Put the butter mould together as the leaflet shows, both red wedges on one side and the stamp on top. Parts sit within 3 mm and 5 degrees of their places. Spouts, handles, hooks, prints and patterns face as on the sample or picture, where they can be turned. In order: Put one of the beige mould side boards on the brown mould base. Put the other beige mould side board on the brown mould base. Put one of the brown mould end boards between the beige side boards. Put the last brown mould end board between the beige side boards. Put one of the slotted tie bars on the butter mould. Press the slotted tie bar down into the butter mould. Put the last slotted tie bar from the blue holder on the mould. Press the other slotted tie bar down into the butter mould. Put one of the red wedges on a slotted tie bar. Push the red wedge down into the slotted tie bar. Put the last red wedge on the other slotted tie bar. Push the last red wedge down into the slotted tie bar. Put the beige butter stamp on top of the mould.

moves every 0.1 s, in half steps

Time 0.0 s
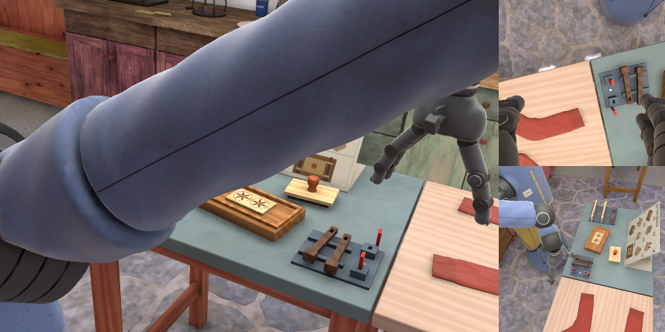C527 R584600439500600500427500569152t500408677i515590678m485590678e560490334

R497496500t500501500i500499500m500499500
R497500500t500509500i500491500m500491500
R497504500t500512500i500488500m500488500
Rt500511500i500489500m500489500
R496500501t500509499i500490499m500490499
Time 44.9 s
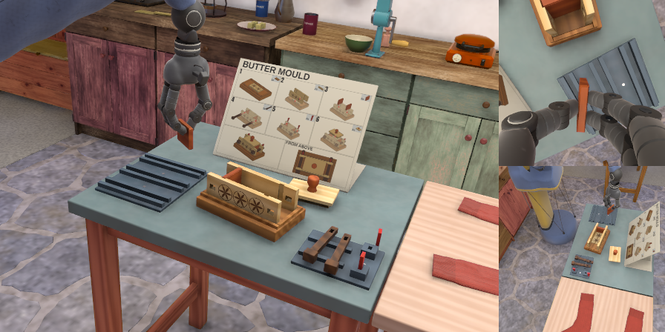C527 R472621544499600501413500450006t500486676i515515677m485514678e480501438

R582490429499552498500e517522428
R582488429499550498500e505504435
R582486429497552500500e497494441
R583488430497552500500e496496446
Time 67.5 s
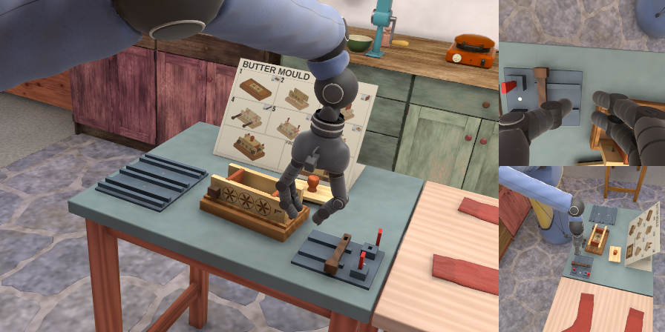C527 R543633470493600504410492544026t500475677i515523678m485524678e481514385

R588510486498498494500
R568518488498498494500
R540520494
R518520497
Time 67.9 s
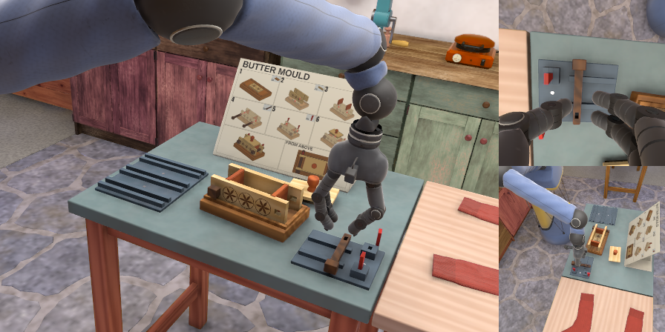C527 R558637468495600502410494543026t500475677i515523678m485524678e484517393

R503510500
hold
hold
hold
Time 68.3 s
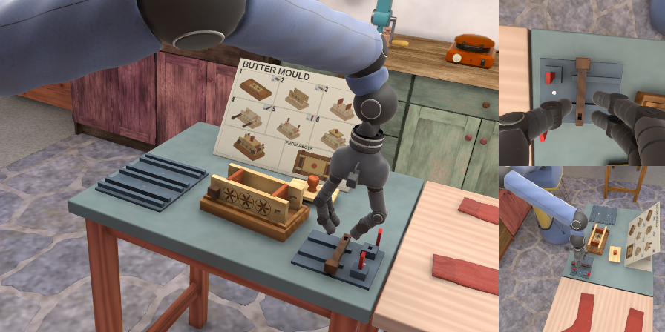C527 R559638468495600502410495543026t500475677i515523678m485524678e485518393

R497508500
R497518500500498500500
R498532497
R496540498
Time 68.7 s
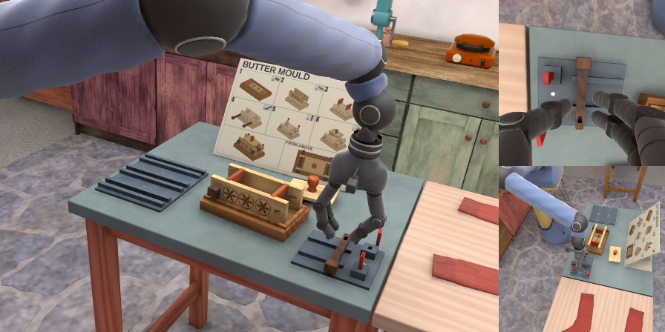C527 R559643468495600502409495542026t500475677i515523678m485524678e486521393

R496540498
R496530498
R496520498
R496510498
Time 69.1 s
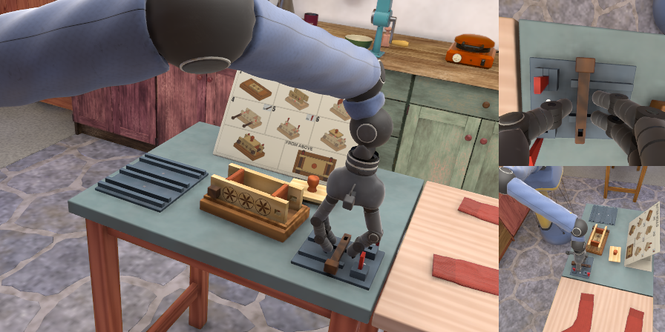C527 R559650468495600502409495542026t500475677i515523678m485524678e487525393

R497502500
hold
hold
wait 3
R496494498
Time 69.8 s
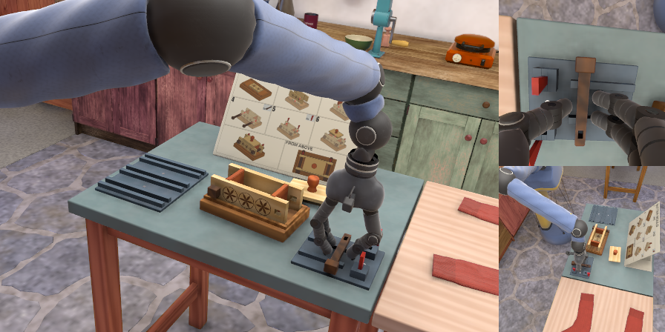C527 R559651468495600502409495542026t500475677i515523678m485524678e488526393

hold
hold
hold
Rt500504500i500496500m500496500
Rt500505500i500495500m500495500
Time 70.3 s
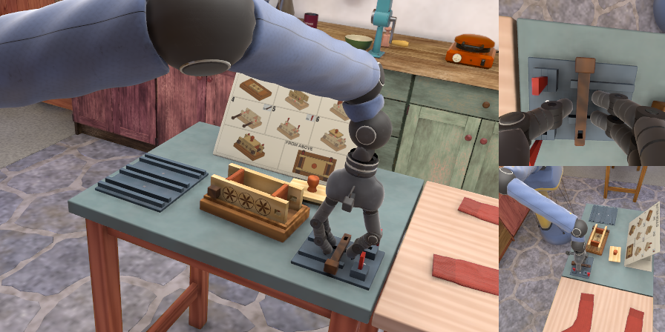C527 R559651468495600502409495542023t500477677i515522678m485522678e487525393

Rt500505500i500495500m500495500
Rt500505500i500495500m500495500
Rt500505500i500495500m500495500
Rt500505500i500495500m500495500
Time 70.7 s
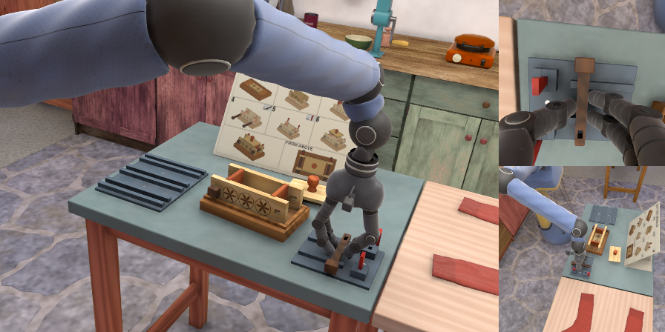C527 R559651468495600502409495542013t500482677i515517679m485517679e487525393

Rt500501499i500499499m500499499
Rt500504498i500496498m500497498
Rt500508496i500494497m500494497
Rt500510496i500492497m500493497
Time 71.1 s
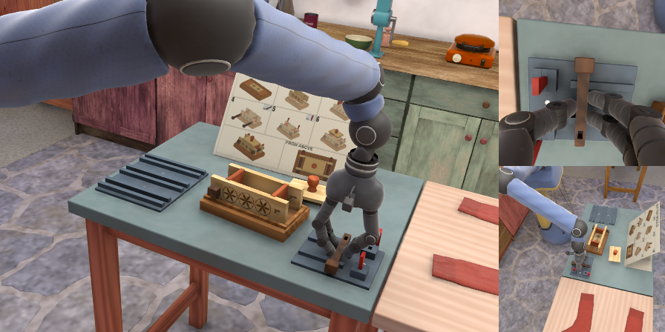C527 R559651468495600502409495542011t500483676i515516678m485517678e487525393

Rm500493498
hold
hold
R491496501
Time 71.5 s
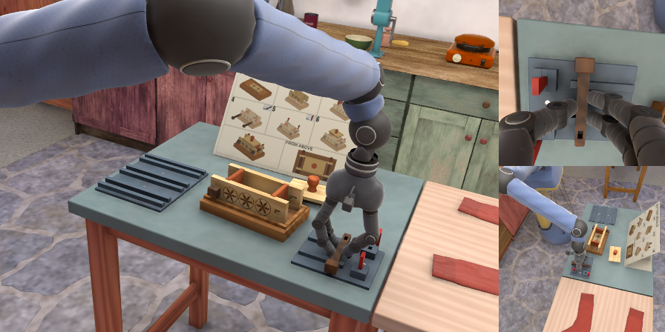C527 R559651468495600502409495542011t500483676i515516678m485516678e487525393

R482496506
R474496509500502500500
R473494510
R475494510
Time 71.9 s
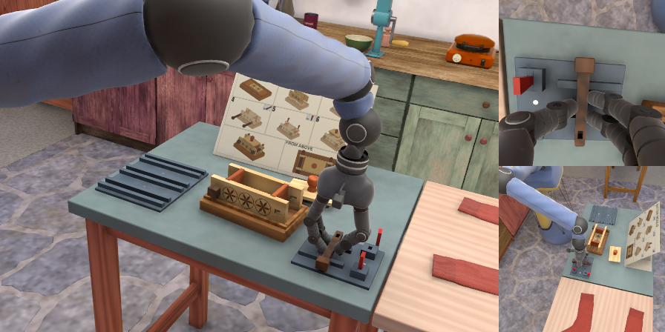C527 R554651470496600502410495543011t500483676i515516678m485516678e487525392

R482496506500502500500
R487498502
hold
hold
hold
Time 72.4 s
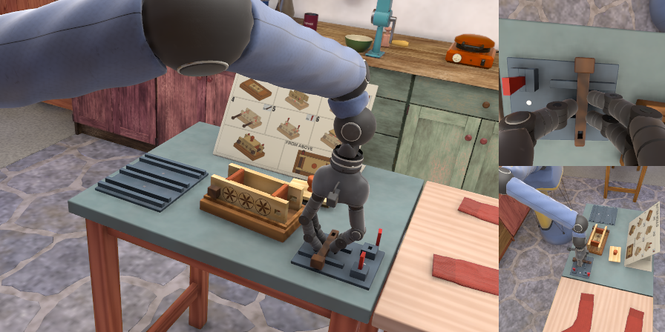C527 R553651471495600502410495544011t500483676i515516678m485516678e487525391

Rt500505499i500496499m500497499
Rt500501500i500499500m500499500
Rt500499500i500502500m500502500
Rt500497500i500503500m500503500
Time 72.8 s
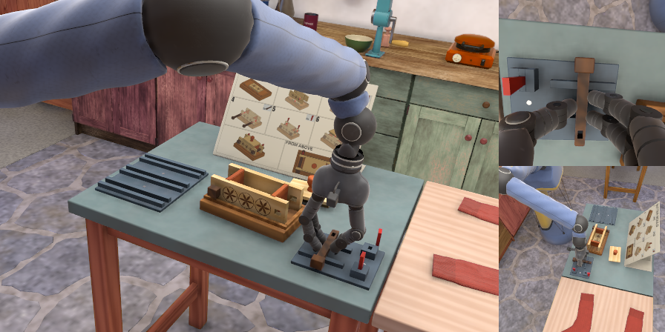C527 R553651471495600502410495544013t500482677i515517678m485517678e487525391

Rt500496500i500504500m500504500
Rt500492500i500508500m500507500
hold
Rm500505500
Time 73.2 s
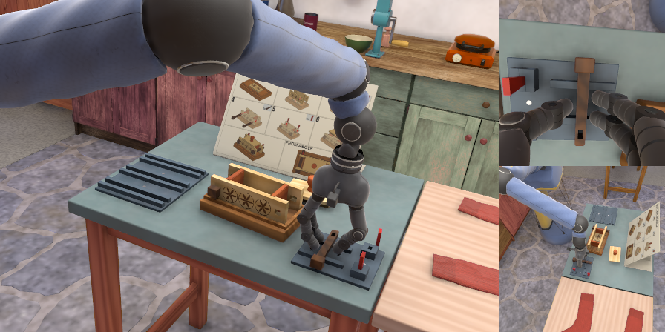C527 R553651471495600502410495544026t500475677i515524678m485524678e487525391

Rt500498500
hold
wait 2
R498488497
R495480494
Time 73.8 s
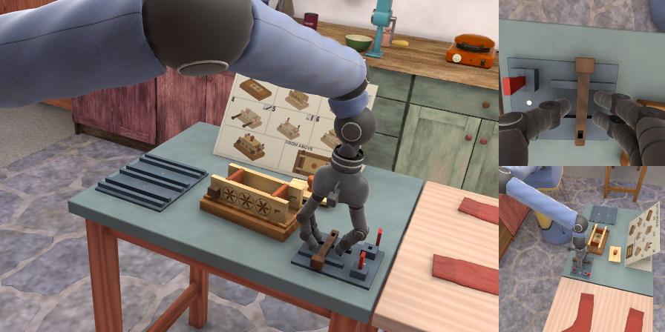C527 R553650471495600502410495544031t500473677i515526678m485526678e487525391

R486478478
R476484460
R474490450
R476494453
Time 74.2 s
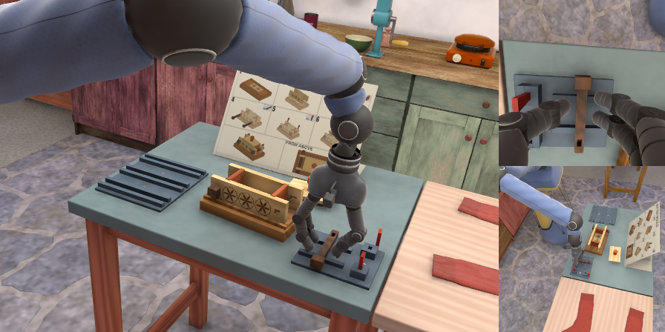C527 R549647464496600502410495544031t500473677i515526678m485526678e483520385

R480504465
R486512478
R493512487
R496508495
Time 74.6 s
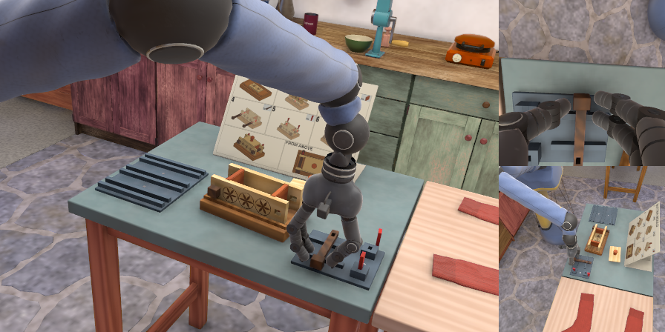C527 R547650458495600502410495544031t500473677i515526678m485526678e481519381

R497502500
hold
hold
Rt500505500i500496500m500495500
Ri500495500
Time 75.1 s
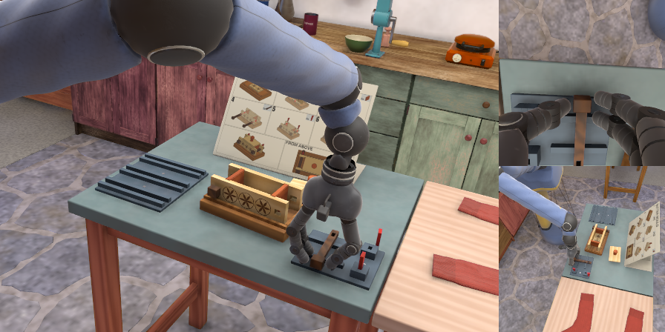C527 R547651458495600502410495544029t500474677i515526678m485525678e481519381

Rt500505500i500495500m500495500
Rt500505500i500495500m500495500
Rt500501500i500499500m500495500
Rm500495500
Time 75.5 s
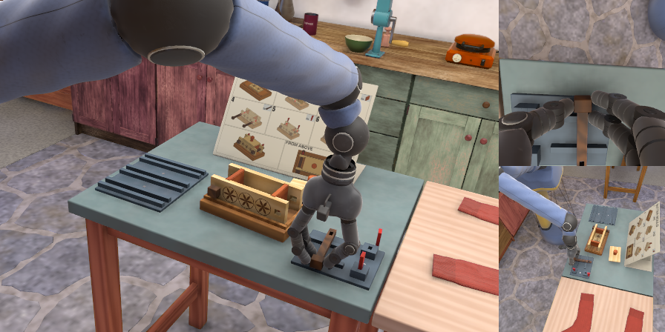C527 R547651458495600502410495544020t500478677i515522679m485519678e481519381

Rt500502499i500498499m500499499
Rt500509497i500493498m500496498
Rt500515495i500489497m500492497
Rt500518493i500486495m500489496
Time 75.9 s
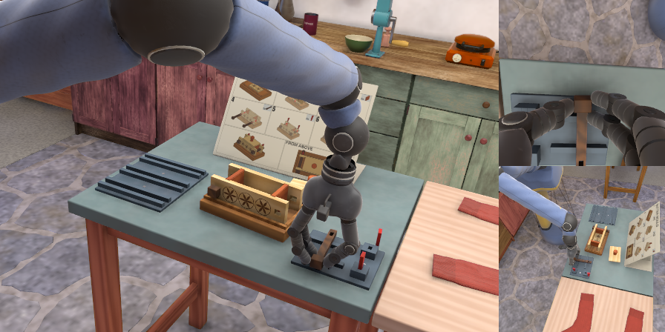C527 R547651458495600502410495544018t500479677i515522678m485518678e481519381

hold
Rm500488496
Rt500515494
Ri500486495
hold
R497494500
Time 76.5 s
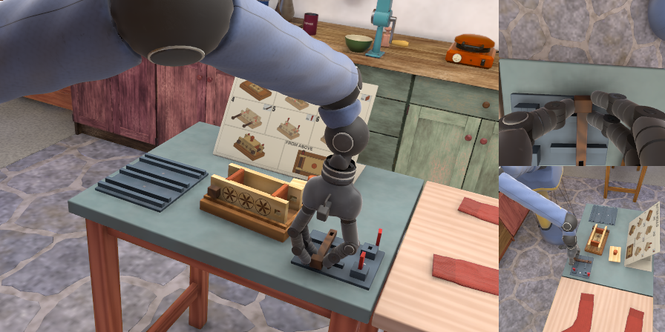C527 R547651458495600502410495544017t500480676i515521678m485518678e481519381

R496484498
R496472498
R492450496
R481436491500502500500
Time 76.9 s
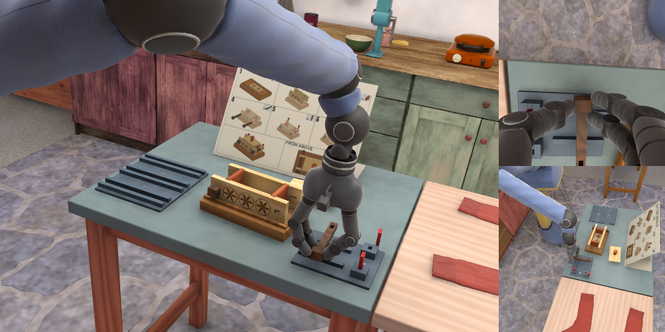C527 R546644458495600502410495544017t500480676i515521678m485518678e480516380

R452438478500506500500
R424450466500508500500
R406464472501508502500
R399472486500508503500
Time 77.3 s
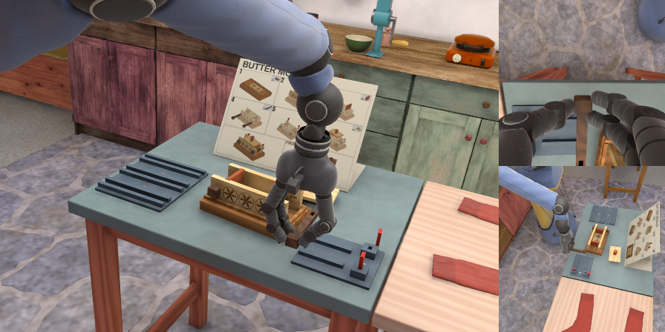C527 R530634453496600503413495549017t500480676i515521678m485518678e471507370

R400480508500508503500
R406482523500508503500
R422494529500508503500
R443508526500506503500
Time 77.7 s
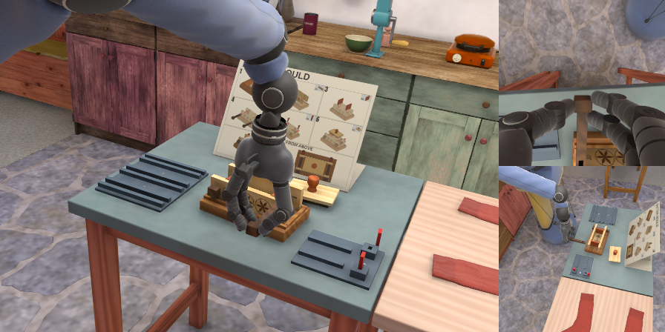C527 R512632457496600503416495554017t500480676i515521678m485518678e466505365

R467520516500504503500
R486520508
R494510502
hold
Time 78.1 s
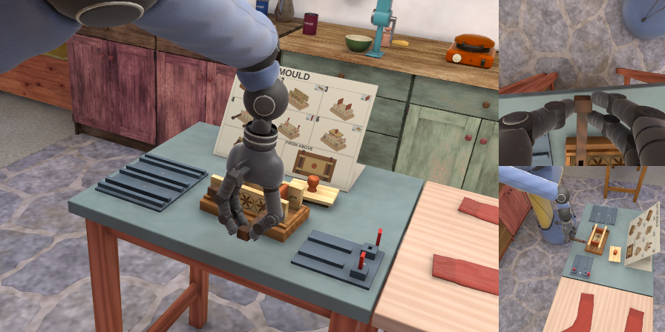C527 R510636459495600502416494555017t500480676i515521678m485518678e468507365

hold
R499502498
R500512500502500499500
R501518502
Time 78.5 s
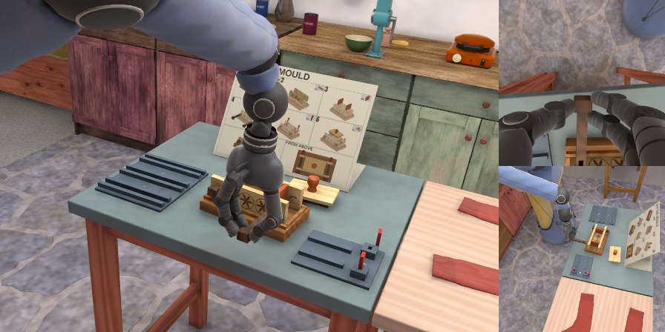C527 R510638459495600503416494555017t500480676i515521678m485518678e469508365

R501518504502500499500
R503516508502500499500
R505514511503500498500
R508506514
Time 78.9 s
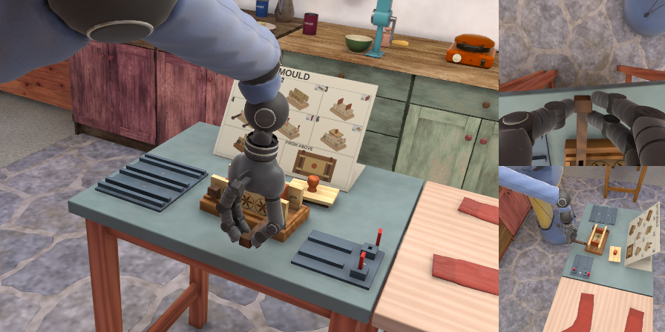C527 R511642461496600504416494554017t500480676i515521678m485518678e471511366

R507498517
R507496517
R507498513
R503498508
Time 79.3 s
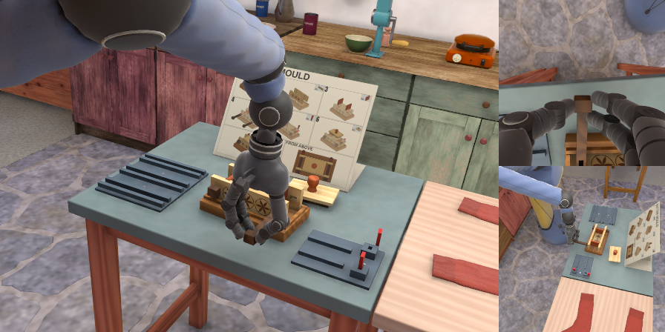C527 R513642464496600504416494555017t500480676i515521678m485518678e473513368

hold
hold
hold
R503496508
R510496520
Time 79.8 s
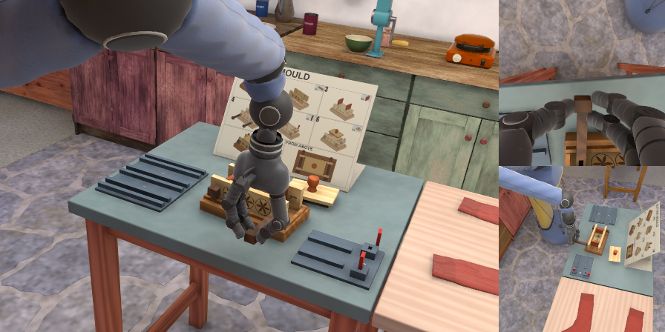C527 R514642465496600505416494554017t500480676i515521678m485518678e474514369

R515498531499500498500
R520496538
R521498539
R522496538e526524536
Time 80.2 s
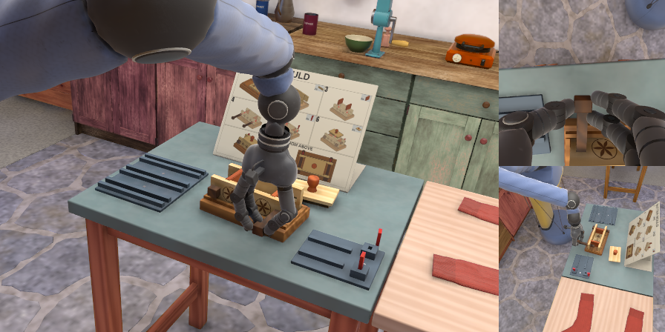C527 R518642473496600504416495555017t500480676i515521678m485518678e478518375

R519496533
R515494528
R512496523
R508498519
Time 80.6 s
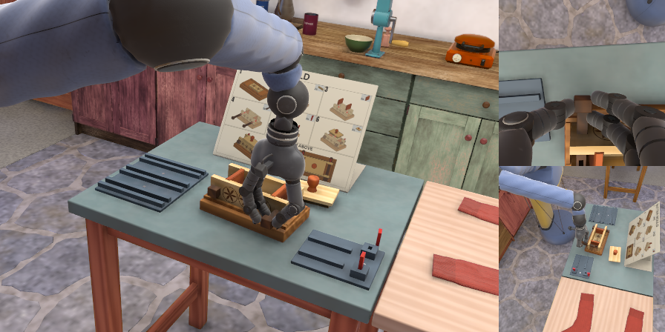C527 R522642478496600504416495555017t500480676i515521678m485518678e482521381

R505496511
R502496506
hold
hold
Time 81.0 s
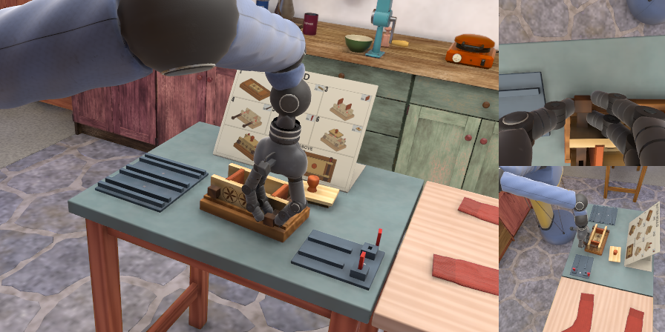C527 R523642481496600504416495555017t500480676i515521678m485518678e483523382

R497496500
hold
Rt500511496i500489497m500491497
Rt500504499i500496499m500497499
Rt500499500i500501500m500501500
Rt500498500i500502500m500502500
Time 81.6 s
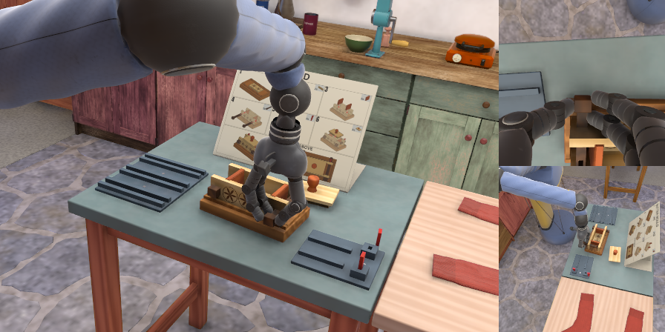C527 R523642481496600504416495555018t500479677i515522679m485518678e483523382

Rt500497500i500503500m500503500
Rt500496500i500504500m500504500
Rt500491500i500508500m500510500
Ri500506500
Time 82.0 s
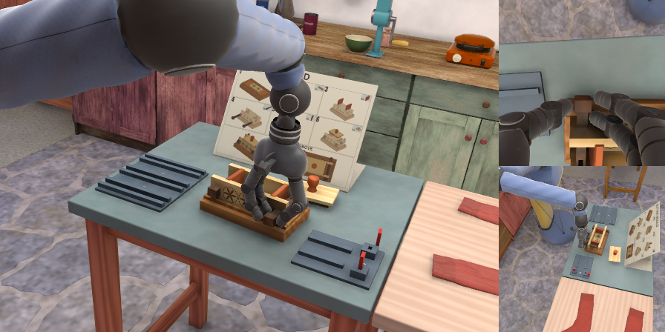C527 R523642481496600504416495555029t500474677i515527679m485523678e483523382

hold
hold
hold
R497496500
R496496501
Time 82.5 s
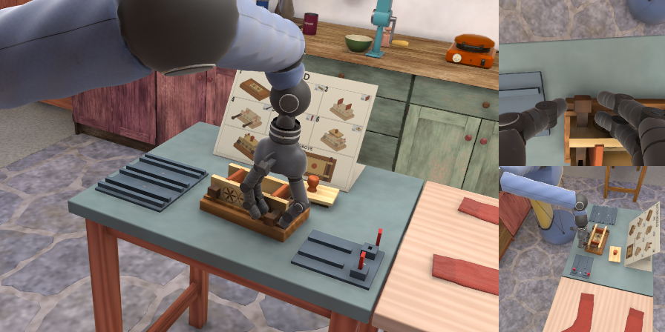C527 R523642481496600504416495555039t500468677i515531679m485530678e483523382

R494496502
R493498500
R490498490
R485496479
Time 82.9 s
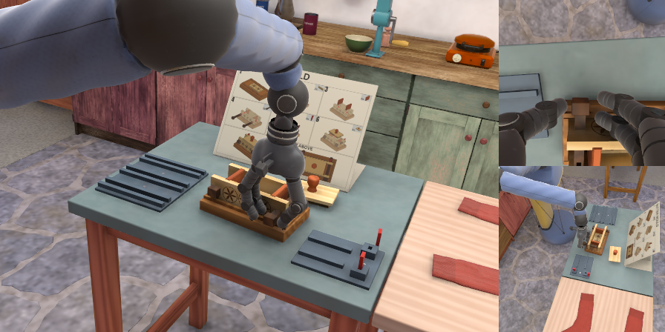C527 R522642480496600504416495554039t500468677i515531679m485530678e483522381

R477494465
R474496454
R494500455
R519506464
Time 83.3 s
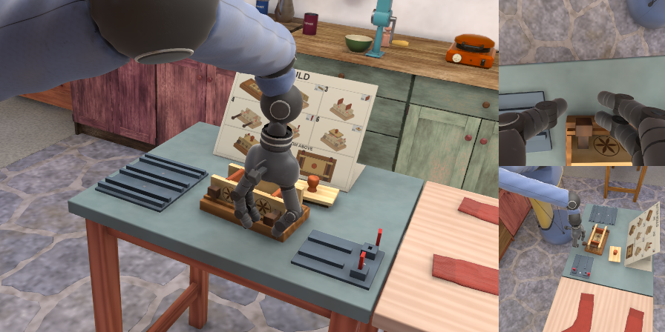C527 R519642473497600504416495554039t500468677i515531679m485530678e479518375

R532506487
R529504509
R522500521
R514496522
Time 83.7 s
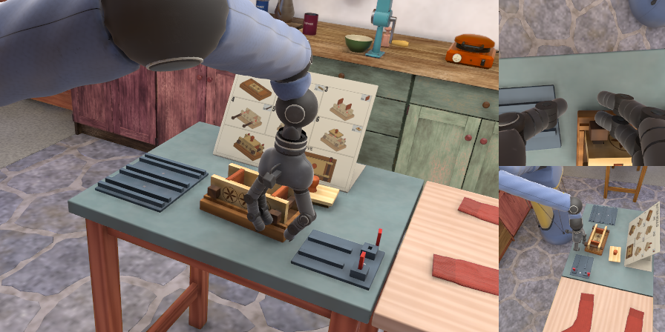C527 R526644474496600504416495555039t500468677i515531679m485530678e480520378

R506496515
R503496510
hold
hold
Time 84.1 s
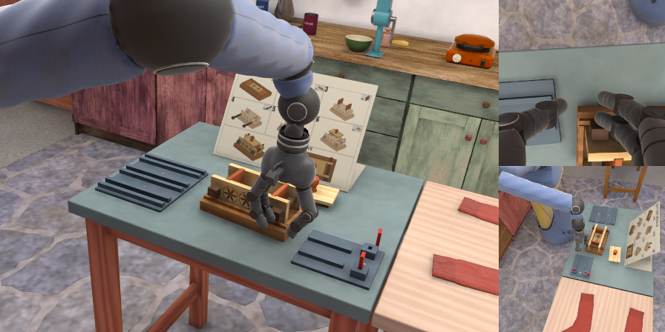C527 R527644475496600504416495554039t500468677i515531679m485530678e482522380

hold
hold
R499484498500504500500t500505500i500494500m500496500
R503470498500508500500t500506500m500495500
R517452490503516500500t500506500i500493500m500495500
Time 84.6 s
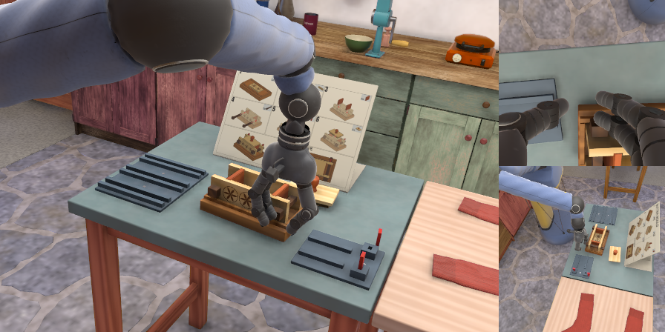C527 R527641475496600504418495557033t500472677i515527679m485527678e481521379

R535444480503524500500t500505500i500495499m500495500
R558446468504530502500t500503499m500498500
R578456458504534502500t500508497i500493497m500494498
R591470452504536502500t500501500i500499500m500498500
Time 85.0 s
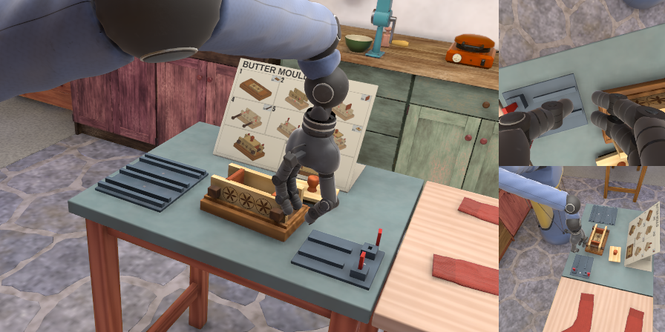C527 R539631470496600508431492572022t500478676i515522678m485523678e479518376

R593482451503536500500
R593488451503534500500
R588492454503532500500
R574502459503530500500e516516523
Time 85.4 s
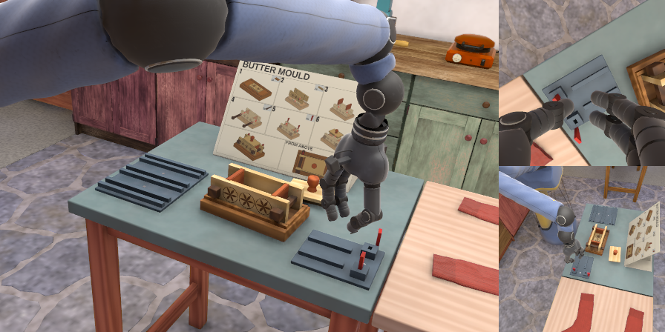C527 R560629460497599511452488587022t500477677i515521678m485522678e481521377

R558510468503524500500e511502526
R536514479502516499500e511504522
R516514488500510500500
R502508496
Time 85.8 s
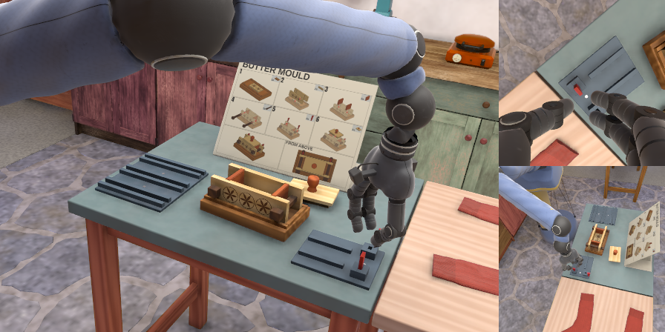C527 R569632455497599513464486592022t500477677i515521678m485522678e482521380

R497500500500502497500
hold
hold
R496506498
